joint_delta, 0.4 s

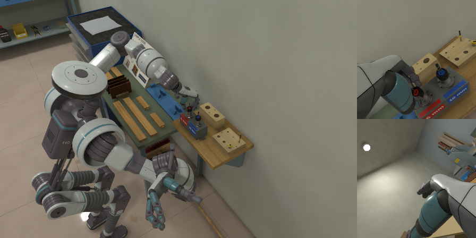R joints 77 33 61 139 -54 -59 67, 109 -775 451, 2 -99 16, -97 2 23, 119, tips 21 -14 152, 30 130 154, 6 130 154. L joints 147 16 -95 110 72 -79 83, 666 -179 139, 0 2 -100, -97 24 1, 25, tips 22 -36 153, 34 -81 154, 9 -83 153. Torso joints 276. Camera -142 -1095 1217, 45 57 -69, 78 -63 -1

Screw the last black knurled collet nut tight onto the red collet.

R501500498500498499500500t500500500i500500500m500500500 L522434482455542355760503t500501500i500498500m500498500
